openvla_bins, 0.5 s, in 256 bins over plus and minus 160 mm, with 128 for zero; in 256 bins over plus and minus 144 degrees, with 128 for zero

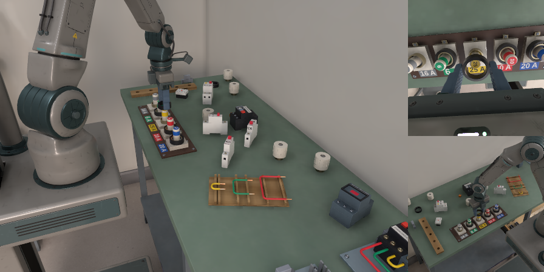R -133 -112 1115, 0 85 52, 36 49 -80, 44. Base. Camera 1378, 0 -85 -52

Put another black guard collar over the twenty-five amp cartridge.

127 140 135 128 128 128 79 128 128 128
